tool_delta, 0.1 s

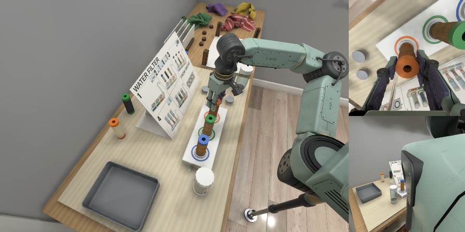R 160 535 455, 0 100 0, -81 0 -58, 36. Base. Camera 685, -2 81 59, 100 2 0

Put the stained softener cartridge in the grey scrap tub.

R500500488500500500492 B500500500
